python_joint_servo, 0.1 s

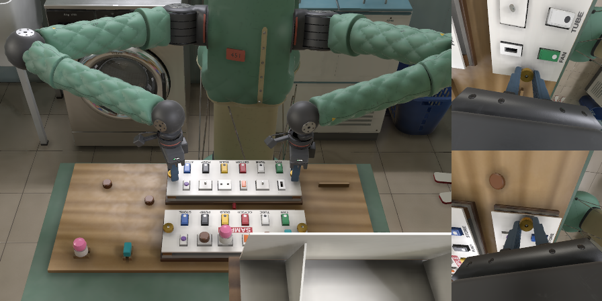R joints 108 52 -103 120 -80 85 134, 659 -200 66, 0 1 -100, -92 -39 -1, 25. L joints 116 46 -111 122 103 -78 -18, 635 149 66, 0 -1 -100, -100 0 0, 24. Torso joints 517. Base. Camera 1801 -3 1232, -73 -3 -68, -6 100 2
right.servo_j([1.891, 0.904, -1.801, 2.097, -1.395, 1.478, 2.334])
right.gripper.move(0.025)
left.servo_j([2.018, 0.803, -1.942, 2.138, 1.804, -1.365, -0.313])
left.gripper.move(0.024)
torso.move(0.517)
base.move(0.000, 0.000, 0.000)

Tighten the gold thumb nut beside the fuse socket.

right.servo_j([1.910, 0.901, -1.822, 2.096, -1.392, 1.467, 2.759])
right.gripper.move(0.022)
left.servo_j([1.992, 0.808, -1.911, 2.138, 1.788, -1.393, -0.777])
left.gripper.move(0.022)
base.move(0.000, 0.000, -0.001)
